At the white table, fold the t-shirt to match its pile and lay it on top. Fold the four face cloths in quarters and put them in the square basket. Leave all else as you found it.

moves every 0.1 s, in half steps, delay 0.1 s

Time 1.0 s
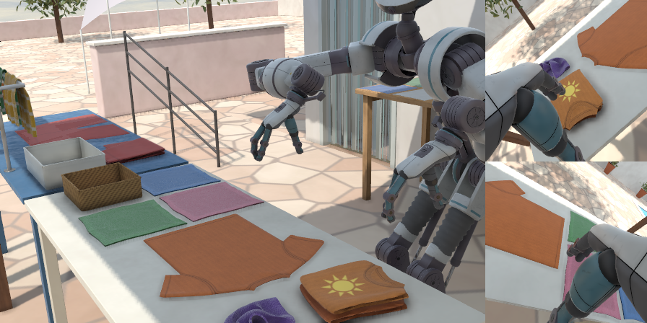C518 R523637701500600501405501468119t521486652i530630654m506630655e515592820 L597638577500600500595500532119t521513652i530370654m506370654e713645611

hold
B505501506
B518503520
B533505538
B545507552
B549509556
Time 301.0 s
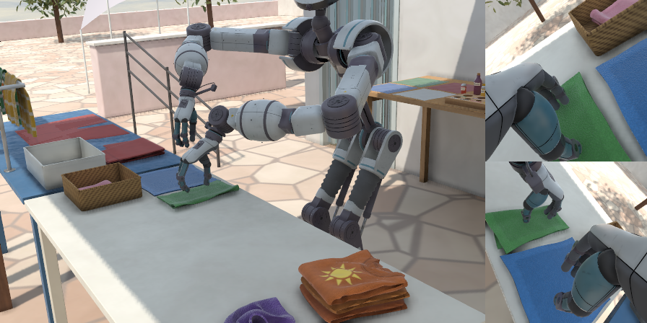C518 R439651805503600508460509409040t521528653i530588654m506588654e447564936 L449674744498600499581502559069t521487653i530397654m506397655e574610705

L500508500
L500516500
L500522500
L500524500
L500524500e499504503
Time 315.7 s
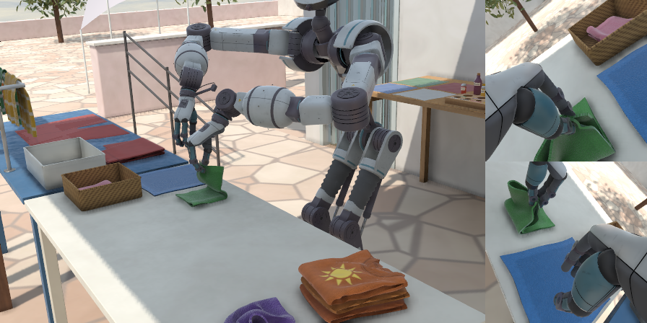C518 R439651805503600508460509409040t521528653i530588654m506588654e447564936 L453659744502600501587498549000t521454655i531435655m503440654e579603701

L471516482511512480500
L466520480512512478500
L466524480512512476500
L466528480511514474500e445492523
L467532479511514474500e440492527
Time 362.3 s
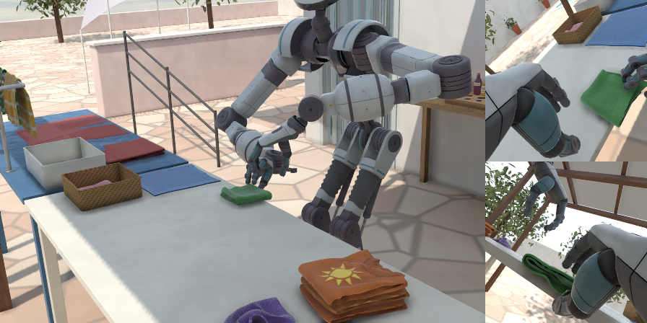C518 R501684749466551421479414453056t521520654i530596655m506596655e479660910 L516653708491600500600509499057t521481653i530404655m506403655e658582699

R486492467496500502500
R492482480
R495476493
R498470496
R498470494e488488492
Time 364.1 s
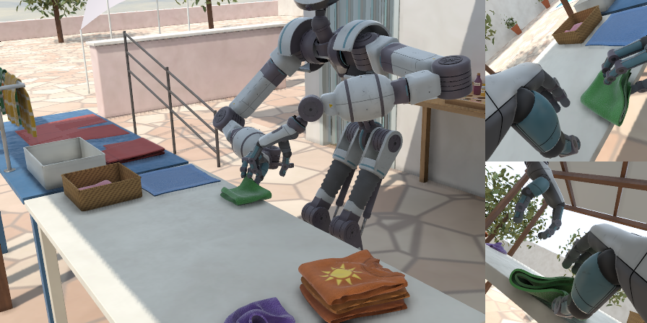C518 R498675744466553422478415451052t521522654i530595655m506595655e475657903 L516653709491600500600509499057t521481653i530404655m506403655e658582699

R501504497517500493500t500505500i500494500m500495500
R500504500513500495500t500504500i500494500m500495500
R501506502509500496500t500505500i500494500m500495500
R502506504506500498500t500505500i500494500m500495500
R502506504t500505500i500494500m500495500
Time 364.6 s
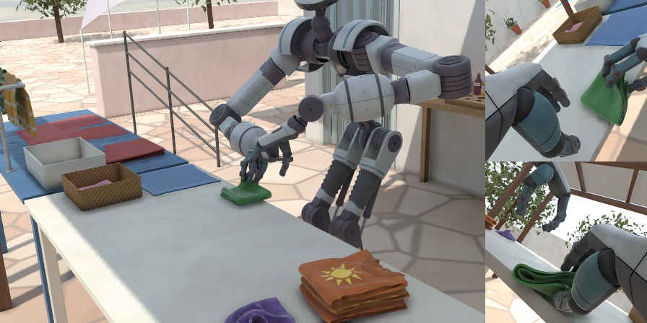C518 R498677744469564430474423442033t521531654i530584655m506586655e472654902 L516653709491600500600509499057t521481653i530404655m506403655e658582699

R502504504t500505500i500494500m500495500
R502504504t500505500i500494500m500495500
R502504504t500506500i500494500m500495500
R502506504t500506500i500494500m500495500
Rt500506500i500493500m500495500
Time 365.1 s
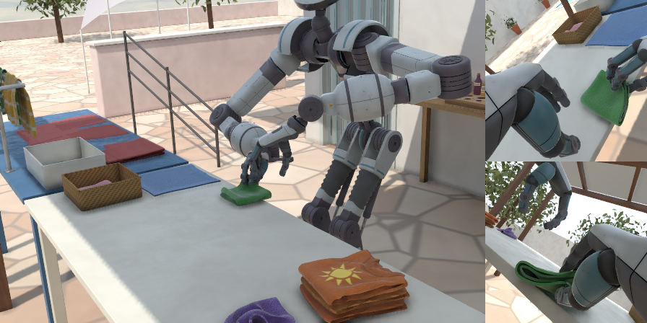C518 R499678745469564430474423441017t522538654i530575655m506578655e473655903 L516653709491600501600509499057t521481653i530404655m506403655e658582699

R501502502t500507499i500493499m500495500
Rt500508499i500492499m500495500
Rt500504499i500492499m500494500
Ri500498499m500494499
Rm500493499
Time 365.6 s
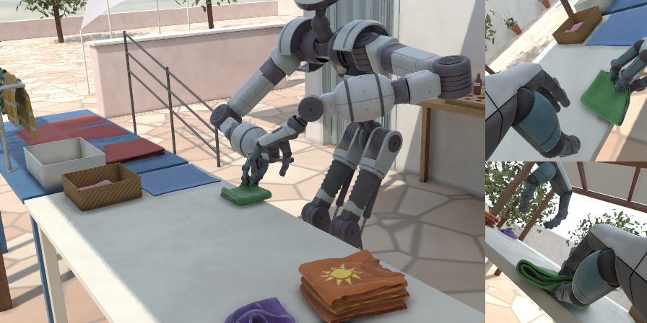C518 R499678745469564430474423441011t522539655i530569656m506571655e473655903 L516653709491600500600509499057t521481653i530404655m506403655e658582699

Ri500499499m500494499
Rm500494499
Rt499506498m500498499
Rt501520494i499489496m500494497
Rt502533488i499480492m501490494
Rt504541483i499475489m501486493
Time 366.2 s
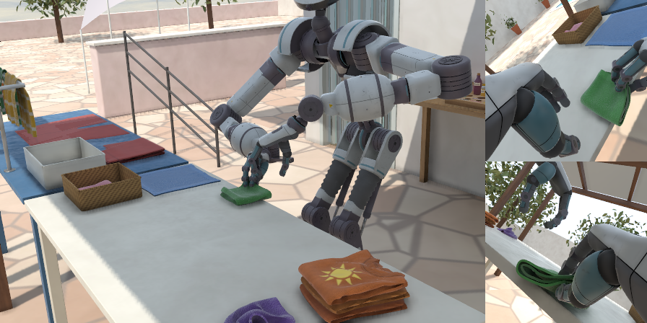C518 R499678745469564430474423441006t522541654i530568655m506568655e473655903 L516653709491600500600509499057t521481653i530404655m506403655e658582699

hold
hold
hold
hold
R497486497e489488494
R492470492
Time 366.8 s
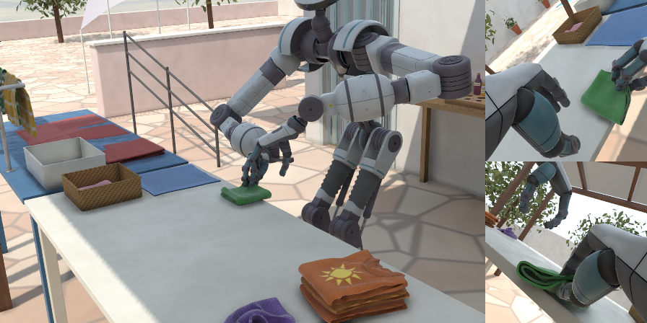C518 R499677745469564430474423442006t521542654i527569655m505568655e472654903 L516653709491600500600509499057t521481653i530404655m506403655e658582699

R488458488
R485456485
R481452480e476470480
R477450475
R471446471
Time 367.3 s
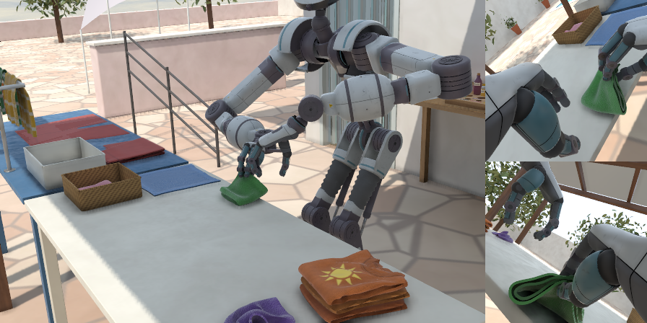C518 R493664739469564430474423441006t521542654i527569655m505568655e467647898 L516653709491600500600509499057t521481653i530404655m506403655e658582699

R465448473
R460446476e471458482
R454446478e469452483
R450448480
R448452480
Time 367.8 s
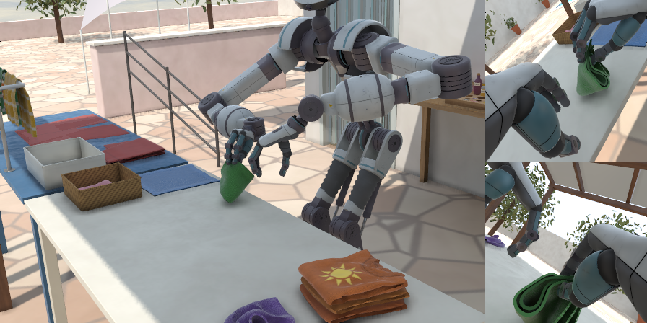C518 R481650733469564430474423441006t521542654i527569655m505568655e460637893 L516653709491600500600509499057t521481653i530404655m506403655e658582699

R448456485
R448460489e477460501
R447466498
R445470503
R447476509
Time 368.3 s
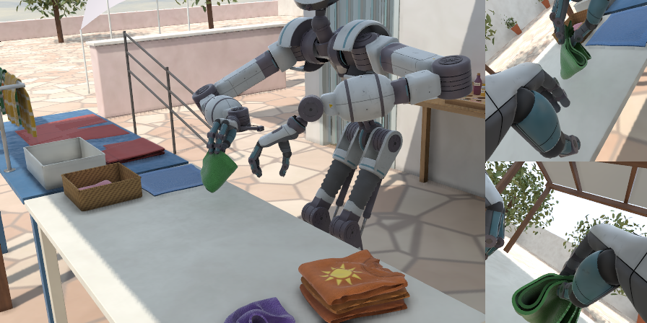C518 R468641731469564430474423441006t521542654i527569655m505568655e454627894 L516653708491600501600509499057t521481653i530404655m506403655e658582699

R450478510e485470521
R455482512
R463486511
R479492507
R492496501
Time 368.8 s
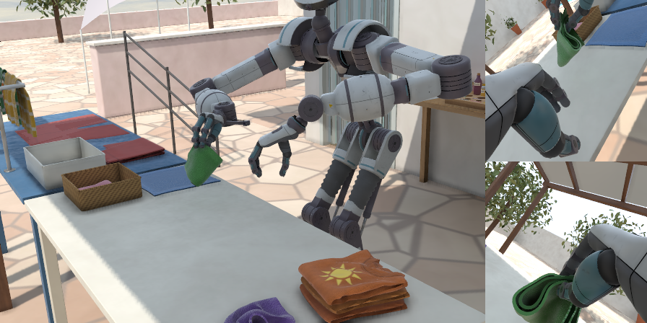C518 R457636734469564430474423441006t521542654i527569655m505568655e452622899 L516653709491600500600509499057t521481653i530404655m506403655e658582699

hold
hold
hold
hold
hold
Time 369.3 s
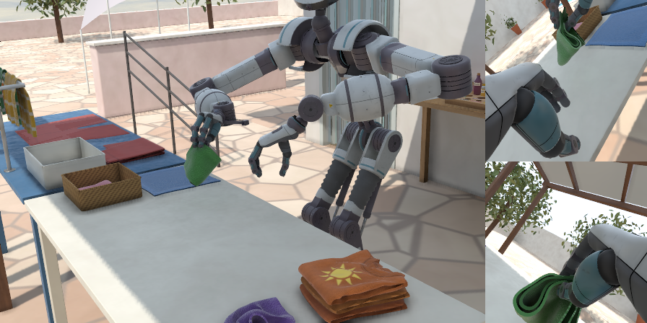C518 R457636733469564430474423441006t521542654i527569655m505568655e452622899 L516653709491600500600509499057t521481653i530404655m506403655e658582699

hold
hold
hold
hold
hold
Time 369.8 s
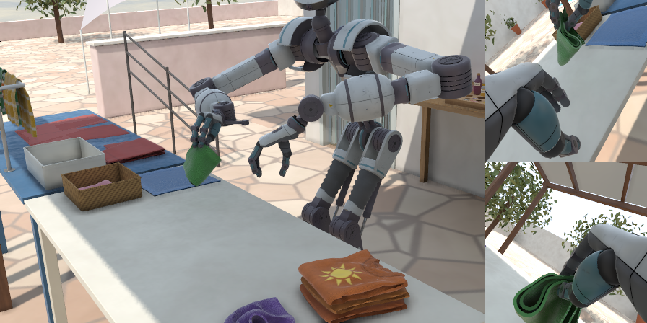C518 R457637733469564430474423441006t521542654i527569655m505568655e452622899 L516653709491600500600509499057t521481653i530404655m506403655e658582699

hold
hold
hold
hold
hold
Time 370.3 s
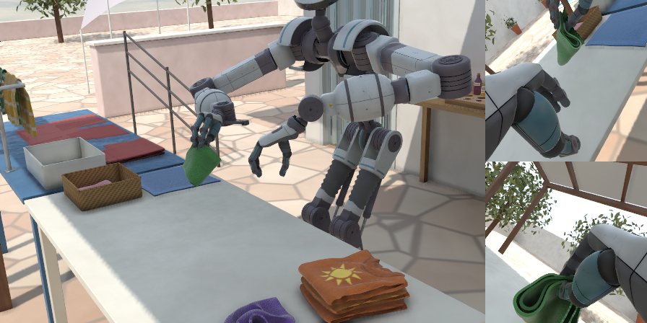C518 R457637733469564430474423441006t521542654i527569655m505568655e452622899 L516653709491600500600509499057t521481653i530404655m506403655e658582699

hold
hold
hold
hold
hold
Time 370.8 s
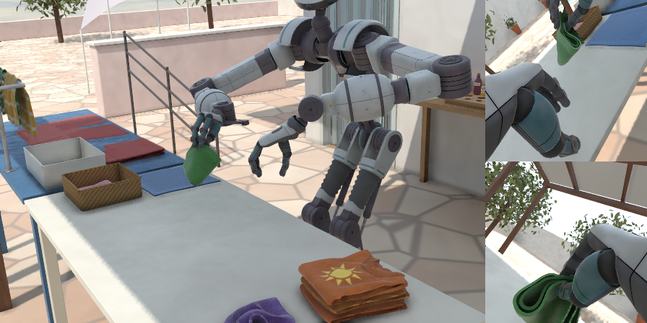C518 R457636733469564430474423441006t521542654i527569655m505568655e452622899 L516653709491600500600509499057t521481653i530404655m506403655e658582699

hold
hold
hold
hold
R498500501
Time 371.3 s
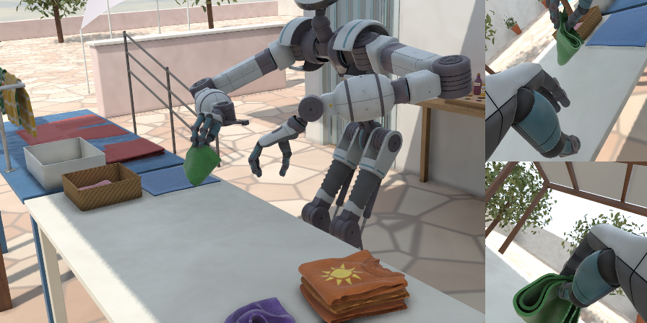C518 R457636733469564430474423441006t521542654i527569655m505568655e452622899 L516653709491600500600509499057t521481653i530404655m506403655e658582699

R484498504
R469496509
R459494511
R455494512
R452494514e491478519
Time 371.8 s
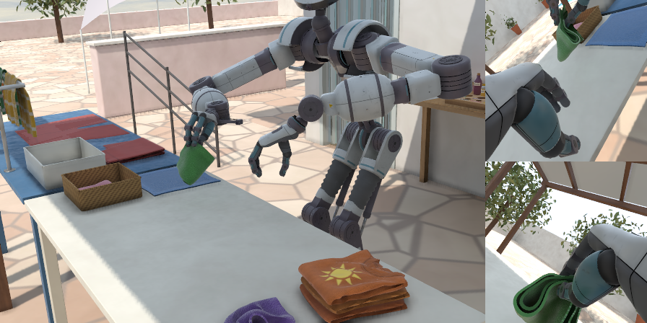C518 R449635736469564430474423441006t521542654i527569655m505568655e451620903 L516653709491600500600509499057t521481653i530404655m506403655e658582699

R447492513500498500500e489476520 L497498499
R444492512
R442494516 L498498501
R438492517 L496498502
R436492518 L496498500
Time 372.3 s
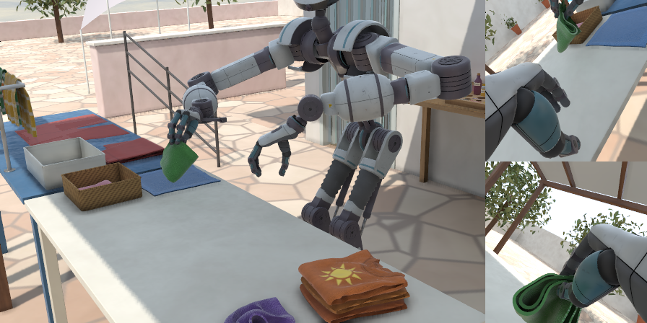C518 R434634739470564429475423441006t521542654i527569655m505568655e449616908 L515653709491600501600509499057t521481653i530404655m506403655e658582699

R432496520500498500500 L496498500
R430496520e495480519 L496496500
R429494521 L492494501
R426494525 L486492502
R422500526500498500500 L478492505499498498500
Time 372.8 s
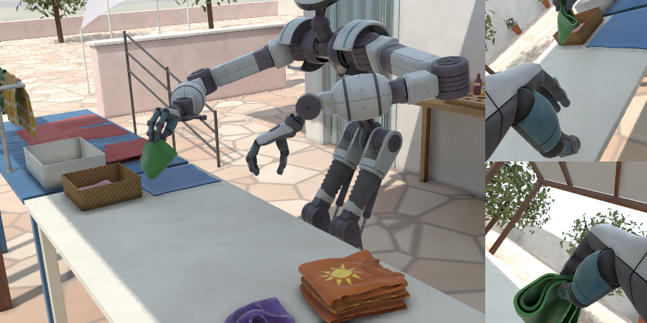C518 R412632746471564429476423441006t521542654i527569655m505568655e448612913 L512651709491600500600509499057t521481653i530404655m506403655e656583698

R418498528 L469488509499496498500
R416498528500498500500 L459484511499494498500e458502487
R415498529498496501500 L453480511499494498500e449504487
R416498528 L445478514501494497500
R418500528500498500500 L442482516500492496500
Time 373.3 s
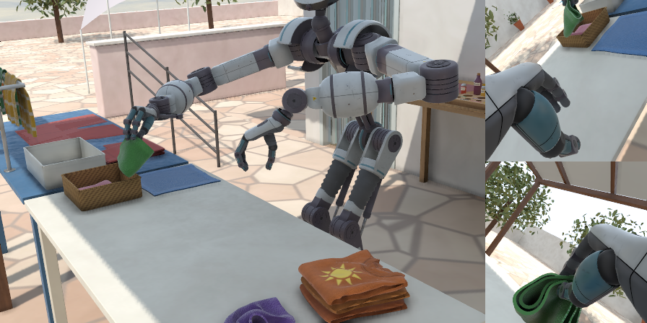C518 R392632753473563428478423441006t521543654i527569655m505568655e448612915 L502647711494600500600506504057t521481653i530404655m506403655e644585695

R422498526500498500500 L439480515498492496500
R425496523498498501500 L438480517499492498500
R430500520 L439484519501492497500
R435500516 L439488519498494496500
R437498515498500501500 L435490521499494498500
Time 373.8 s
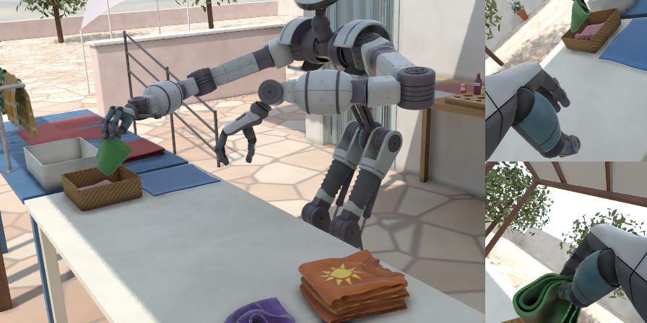C518 R370631759474563427479422441005t521543654i527569655m505568655e448611910 L483642717498600500599503512057t521481653i530404655m506403655e625589692

R440502512 L432490524499492498500e421504498
R440504512 L429492527501492497500e414500501
R442502511500500500500 L425492529499492498500
R446502510 L425494529498492496500
R449502508498500501500 L424494532499492498500
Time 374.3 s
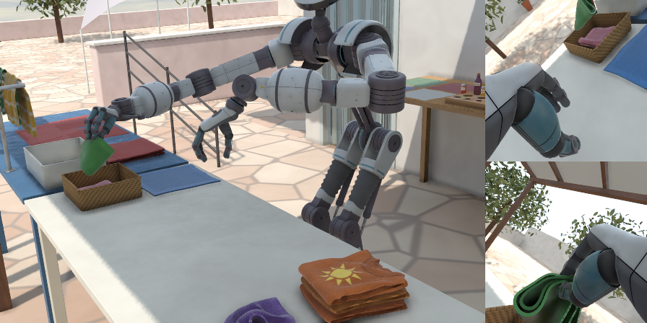C518 R356632762475562426479422441005t521543654i527569655m505568655e447611901 L466640723500600500598499519057t521481653i530404655m506403655e601590693

R455502506 L424492532499492498500
R461506505 L428494530501492497500e416500518
R467504503 L430494529499492498500e422496520
R473506503 L434496530499494498500e425498523
R479504502 L438494528500494500500e432500524
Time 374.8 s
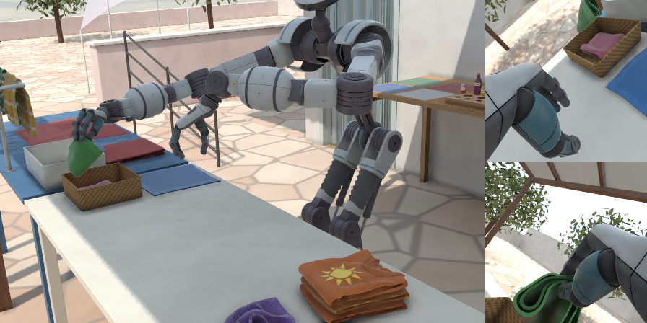C518 R346633763474562425480421442005t521543654i527569655m505568655e447609891 L446639732503600501597497526057t521481653i530404655m506403655e578590699

R486508502500500500500 L441496525500494500500e436500524
R489516500 L445498523499494498500e441498525
R492526501 L450498521
R494534500 L452498520500496500500
R494536500 L455498517500494500500
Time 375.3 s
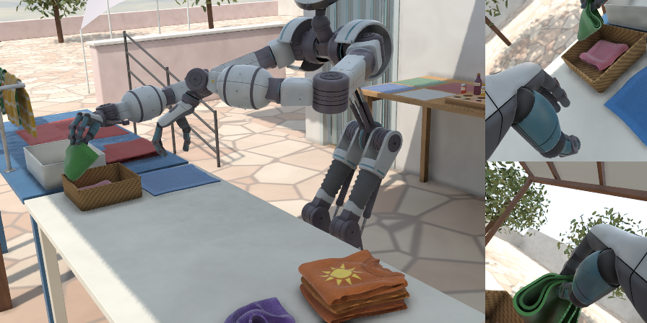C518 R342640764475562425480421442005t521543654i527569655m505568655e449610884 L430638738505600502595495531057t521481653i530404655m506403655e562590705

R497534499 L459498517
R499532498 L467498514500498500500
R498520501 L482498508
R500506500
hold
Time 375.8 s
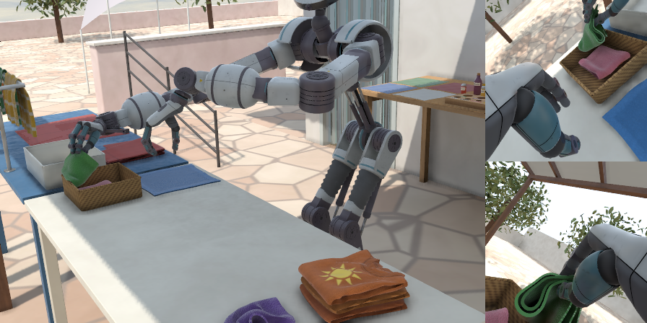C518 R342645764475562425480421442005t521543654i527569655m505568655e450612879 L424637741505600502594494533057t521481653i530404655m506403655e555590709

hold
hold
R500500500500498500500
hold
L500500500
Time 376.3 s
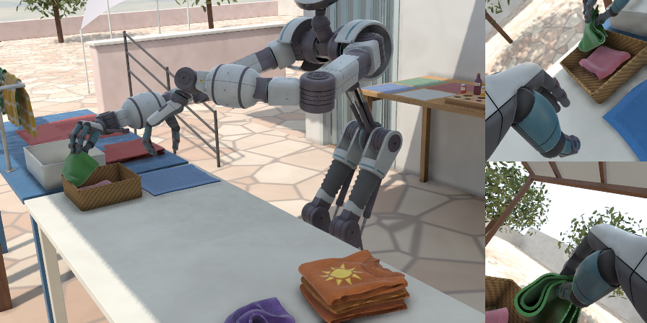C518 R342645764475562425480421442005t521543654i527569655m505568655e450612879 L424637741505600502594494532057t521481653i530404655m506403655e555590709

R499506498504502498500
R498512496507506497500
R498520496510510498500
R501526497512510497500
R503530497510510494500
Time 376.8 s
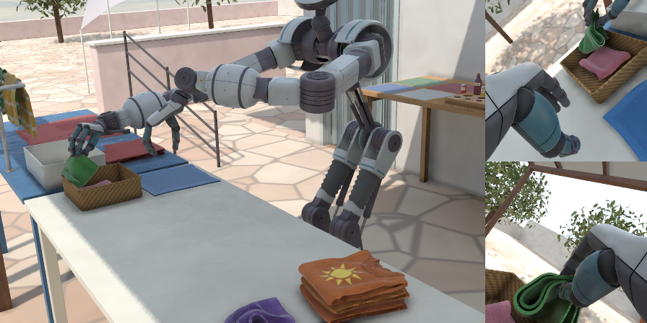C518 R342650763472567431475426438005t521542654i527569655m505568655e450612882 L424637741505600502594494532057t521481653i530404655m506403655e555590709

R504530498506508493500
R508528503503504492500 L500500500
R515520509502504488500
R520514516498504486500
R526510520498504484500
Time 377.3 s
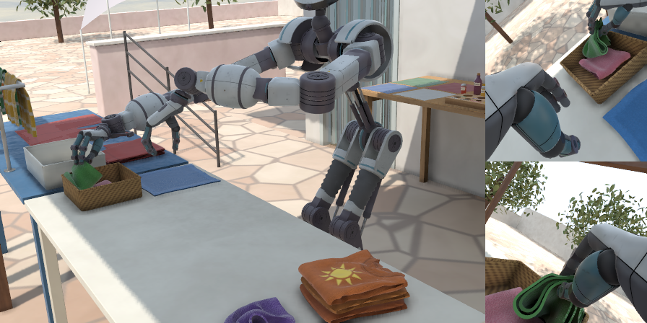C518 R345656765475571435465430437005t521542654i527568655m505568655e449614888 L424637741505600502594495532057t521481653i530404655m506403655e555590709

R527508517498504484500
R523506514498504486500
R522510512500504485500
R518506512500504485500
R514504512499504487500t506539483
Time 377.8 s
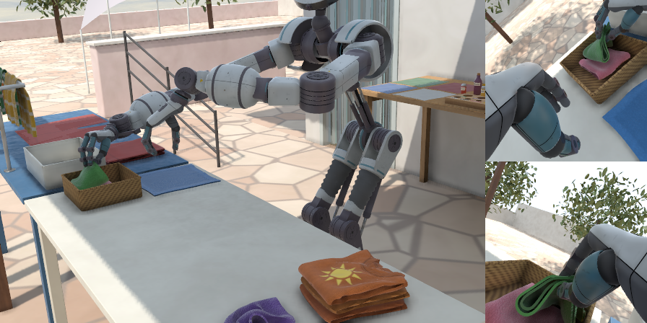C518 R352659769483574435452436440005t520542654i527568654m505568655e448612900 L424637741505600502594494533057t521481653i530404655m506403655e555590709

R513504510500502489500
R509504507501502491500
hold
hold
hold
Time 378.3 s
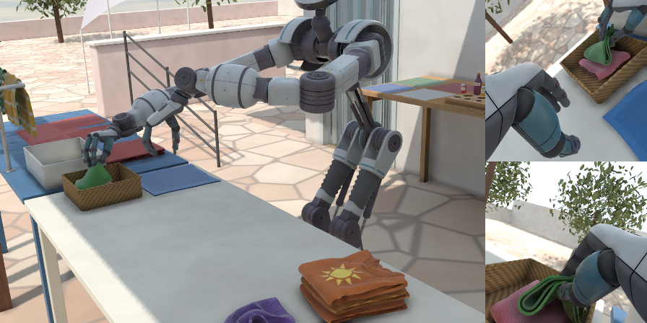C518 R354659770486574435448438441005t520542654i527568654m505568655e447610903 L424637741505600502594494533057t521481653i530404655m506403655e555590709

hold
R505498496499500498500
R510498494498502496500
R514498492498504494500
R516498491497504493500
R516498491497502493500
